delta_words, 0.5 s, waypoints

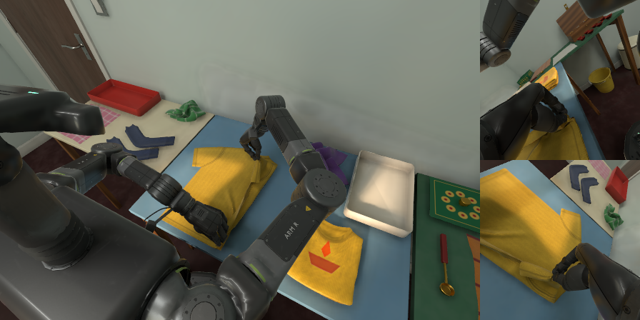R 26 626 576, 27 95 -15, -84 31 44, 0, tips 16 41 125, 22 50 126, 8 50 125, -12 47 122, -28 49 109. L -103 678 281, 27 95 -14, -85 31 43, 0, tips 16 -39 124, 22 -51 126, 7 -49 125, -12 -47 122, -28 -49 109. Base. Camera 725, -4 74 67, 100 5 0

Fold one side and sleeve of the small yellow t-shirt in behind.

R left 37 down 35 away 19 tipright 1 open 1t505542475i496476488m497490494r500501500l500501500 L left 11 down 9 away 6 tipnear 2 tipright 4t505460477i496525487m498512493r500500500l500499500 B500500500
